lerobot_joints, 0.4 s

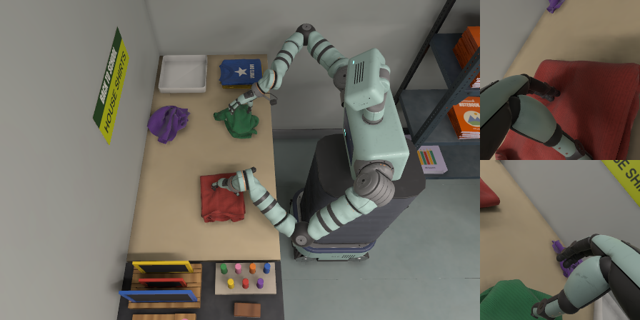R joints 67 83 -56 129 61 -64 83, 527 -216 942, 25 7 -97, 94 24 26, 64, tips 13 1 105, 18 77 106, 3 78 105. L joints 51 27 -26 95 62 -99 52, 587 107 822, -4 1 -100, -93 36 4, 81, tips 13 11 103, 18 -89 104, 4 -91 105. Torso joints 187. Base. Camera 514 744 2129, 1 -52 -86, -100 0 -1
{"right_j1.pos": 67.4, "right_j2.pos": 82.7, "right_j3.pos": -56.5, "right_j4.pos": 129.0, "right_j5.pos": 60.6, "right_j6.pos": -64.3, "right_j7.pos": 82.6, "right_grip.pos": 79, "right_thumb_x.pos": 12.6, "right_thumb_y.pos": 1.2, "right_thumb_z.pos": 104.8, "right_index_x.pos": 18.0, "right_index_y.pos": 77.5, "right_index_z.pos": 105.6, "right_middle_x.pos": 3.2, "right_middle_y.pos": 77.6, "right_middle_z.pos": 105.4, "left_j1.pos": 50.8, "left_j2.pos": 27.1, "left_j3.pos": -26.3, "left_j4.pos": 95.0, "left_j5.pos": 61.6, "left_j6.pos": -98.6, "left_j7.pos": 51.6, "left_grip.pos": 100, "left_thumb_x.pos": 12.7, "left_thumb_y.pos": 10.7, "left_thumb_z.pos": 102.8, "left_index_x.pos": 17.8, "left_index_y.pos": -88.6, "left_index_z.pos": 104.4, "left_middle_x.pos": 4.0, "left_middle_y.pos": -91.4, "left_middle_z.pos": 105.0, "t1.pos": 186.7, "forward.pos": 0.0, "left.pos": 0.0, "turn_left.pos": 0.0}

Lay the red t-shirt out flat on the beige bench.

{"right_j1.pos": 67.5, "right_j2.pos": 82.6, "right_j3.pos": -56.5, "right_j4.pos": 129.0, "right_j5.pos": 60.7, "right_j6.pos": -64.3, "right_j7.pos": 82.6, "right_grip.pos": 79, "right_thumb_x.pos": 12.7, "right_thumb_y.pos": 1.8, "right_thumb_z.pos": 104.8, "right_index_x.pos": 17.9, "right_index_y.pos": 77.0, "right_index_z.pos": 105.5, "right_middle_x.pos": 3.3, "right_middle_y.pos": 77.1, "right_middle_z.pos": 105.4, "left_j1.pos": 49.6, "left_j2.pos": 24.9, "left_j3.pos": -26.9, "left_j4.pos": 97.6, "left_j5.pos": 57.4, "left_j6.pos": -105.3, "left_j7.pos": 64.9, "left_grip.pos": 100, "left_thumb_x.pos": 12.9, "left_thumb_y.pos": 10.3, "left_thumb_z.pos": 103.5, "left_index_x.pos": 17.9, "left_index_y.pos": -90.0, "left_index_z.pos": 104.3, "left_middle_x.pos": 3.3, "left_middle_y.pos": -85.8, "left_middle_z.pos": 106.0, "t1.pos": 186.5, "forward.pos": -0.2, "left.pos": 0.1, "turn_left.pos": 0.0}
